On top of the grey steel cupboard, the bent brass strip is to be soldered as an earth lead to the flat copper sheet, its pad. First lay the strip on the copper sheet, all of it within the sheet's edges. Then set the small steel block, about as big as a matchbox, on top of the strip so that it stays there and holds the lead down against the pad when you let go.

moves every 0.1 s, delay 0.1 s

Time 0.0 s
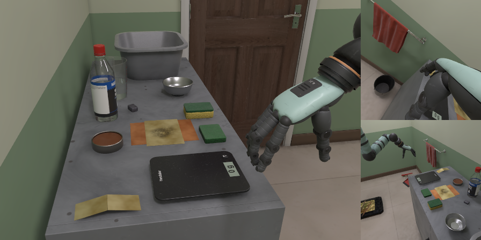C527 R545573361500600500401500485096t515488623i526605624m505606625r484606622l460602603e623538411

hold
Rm500498500
Rm500481499r501490501l500498501
Rm500456485r504458494l505476507
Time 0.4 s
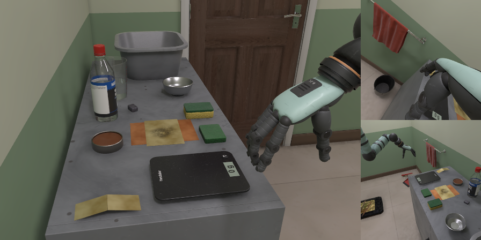C527 R545573361500600500401500485096t515488623i526605624m505600625r484604622l460601604e623538411

Rm500446462r505437467l511447495
Ri500499500m500461457r503451447l512441467
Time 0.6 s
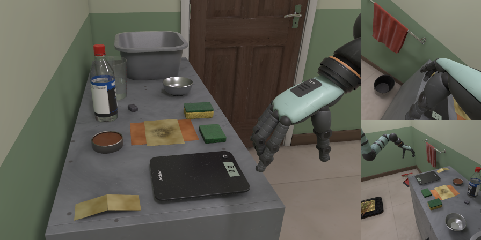C527 R545573361500600500401500485080t515488623i526605624m505560608r488560612l467573609e623538411

Rm500484470r501480455l507464454
Rm500496488r500498478l501491467
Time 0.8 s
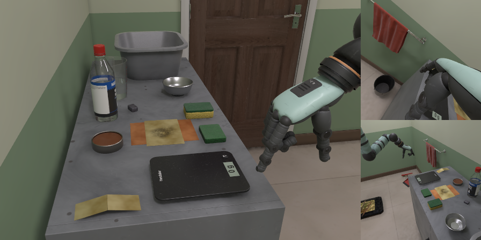C527 R545573361500600500401500485071t515488623i526604625m505544579r489540570l473536569e623538411

Ri500501500m500499494r500500493l499502486
Rm500500496l500501494
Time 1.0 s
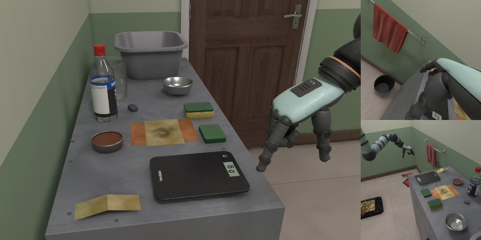C527 R545573361500600500401500485071t515488623i526605624m505544577r489540567l473538563e623538411

Rm500500497 B499496504
B498485515
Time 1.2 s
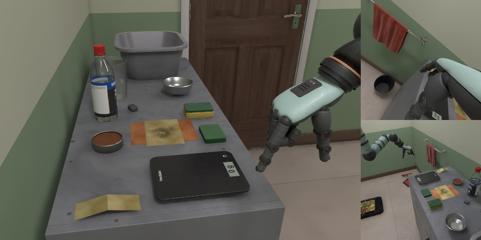C527 R545573362500600500401500484072t515488623i526605624m505544575r489540566l473538560e623538412

B496471528
B494458541
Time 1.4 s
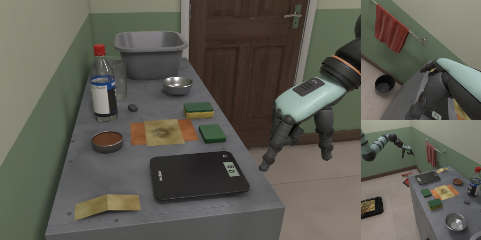C527 R547573364500600500402500480072t515488623i526605625m505544575r489540566l473538560e623538417

B493449551
B493443556
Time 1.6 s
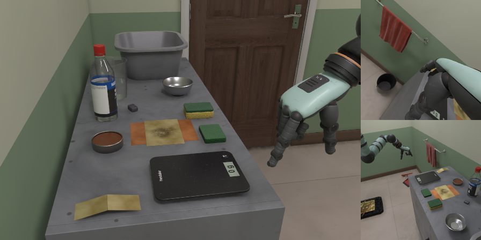C527 R554573370500600500404500471072t515488623i526605625m505544575r489540566l473538560e624538428

B493441558
B493443556
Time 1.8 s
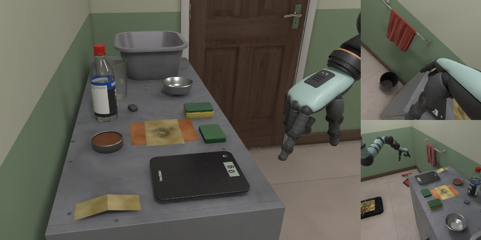C527 R559573377500600500407500462072t515488623i526605625m505544575r489540566l473538560e623538440

B493450550
B494459540
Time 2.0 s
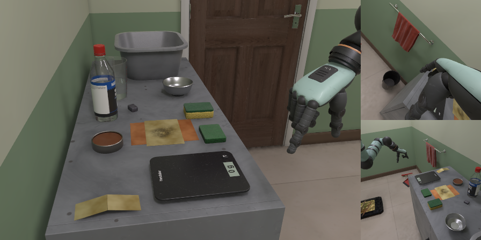C527 R562573383500600500410500456072t515488623i526605625m505544575r489540566l473538560e622538451

B496472528
B498486515
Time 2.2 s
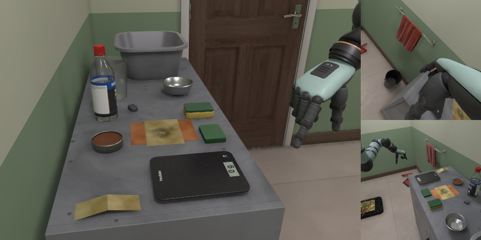C527 R564573385500600500412500453072t515488623i526605625m505544575r489540566l473538560e621538458

hold
hold
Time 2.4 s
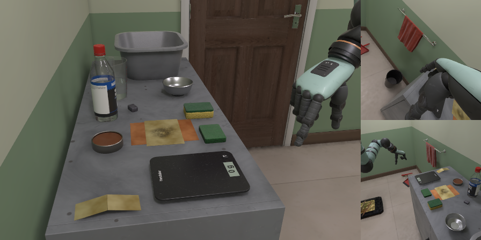C527 R564573385500600500412500452072t515488623i526605625m505544575r489540566l473538560e621538459

hold
hold
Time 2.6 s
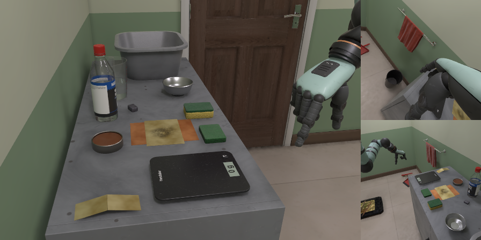C527 R564573385500600500412500452072t515488623i526605625m505544575r489540566l473538560e621538459

hold
R489498500501497502500t500502501i500498501
R477495499501493505500t500505501i499495501
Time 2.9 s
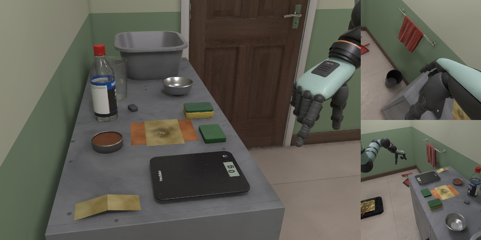C527 R563573385499600501413499451071t515488623i526605625m505544575r489540566l473538560e620538459

R465493498502490507500t500508501i499492501
R459492498502488508500t500510501i499490500
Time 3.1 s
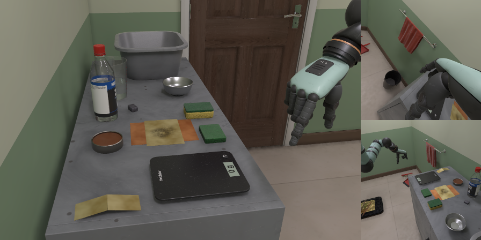C527 R557572385495600502416497446067t515491624i525601626m505544575r489540566l473538560e619538460

R455490497502487509500t500511501i499490500
R455491499502486509500i499490495
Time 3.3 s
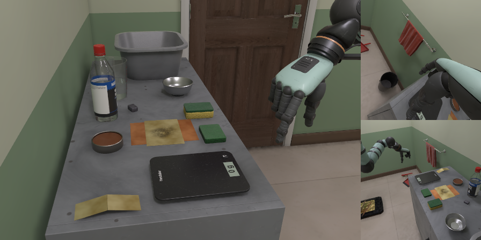C527 R547570385489599503422493438057t515497625i525594626m505544575r489540566l473538560e617538461

R454490498502486509500i500495497
R454490499502486509500t500502496i500496493
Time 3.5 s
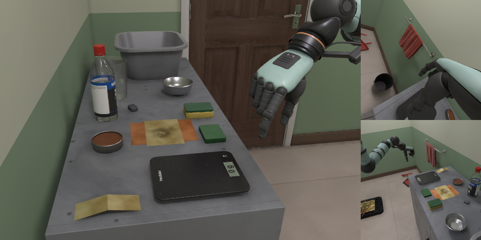C527 R534567385480598504431489428046t515503625i524586622m505544575r489540566l473538560e614538461

R453490498502486510500t500506492i500497495
R452491499502485510500t500506497i500495497
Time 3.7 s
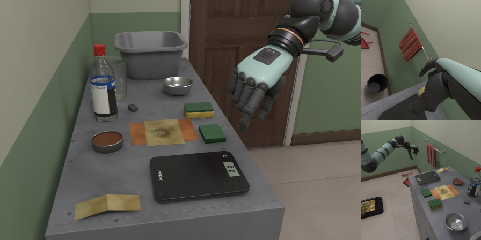C527 R526566385475597504438487423044t515505623i524584620m505544575r489540566l473538560e610537461

R451490498502485509500t500497502i500500499
R451490498502485509500t500499499
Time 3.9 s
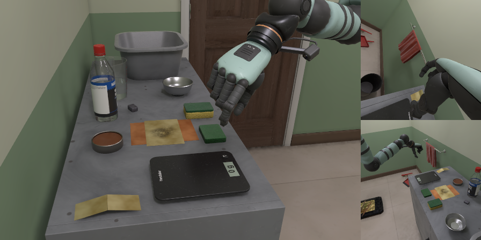C527 R513563384466594503450485414040t515508622i524582618m505544575r489540566l473538560e603535459

R451490498502485510500t500503498i500499500
R451490499503485510500t500511497i499491499m500500497r500501498l500500498
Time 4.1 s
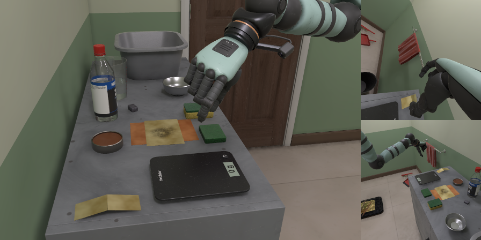C527 R502561384459591500462483409040t515508620i524583618m505544575r489540566l473538560e595533458

R451490499503486509500t500500497i500501500m500500499r500501500l500500499
R451490499502486509500t500499500i500500499
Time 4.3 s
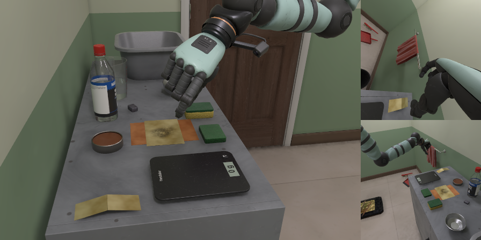C527 R491558384453588498473484405033t515513619i524578617m505544573r489541565l473538559e586529456

R452491499502485509500t500504500i500496499m500500499r500500498l500500499
R452491499502486509500t500498498i500503500m500500501r500499500l500500501
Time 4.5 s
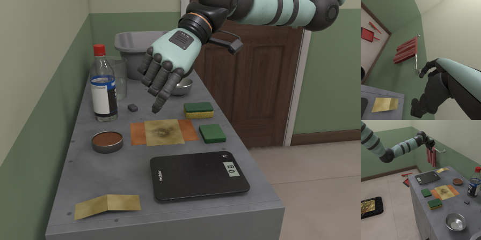C527 R480557384447585494485484402034t515512619i524579617m505544573r489541565l473538558e576523455

R455491499502487509500
R460492499502488508500t500496498
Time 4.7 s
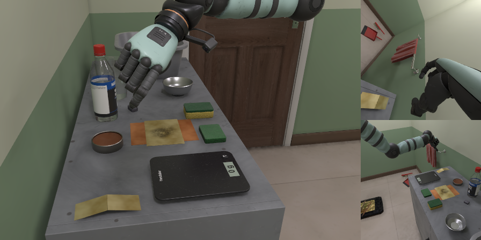C527 R472555384443582491493485401035t515512618i524580617m505544573r489540565l473538559e566516455

R466494499502490506500r500500501
R472495499502492505500
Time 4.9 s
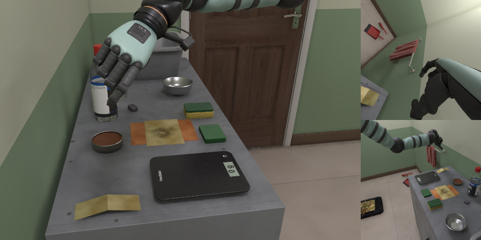C527 R463553384440579487503487401039t515510617i524583617m505544574r489540566l473538560e558508454

R484497500501495503500
hold
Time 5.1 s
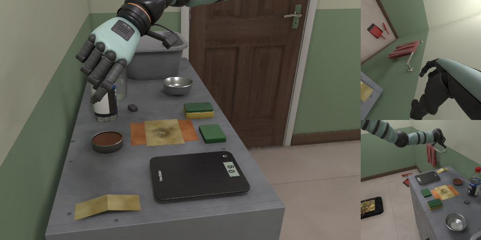C527 R457552384438577485509488401039t515510617i524584617m505544574r489540566l473538560e553502454

hold
hold
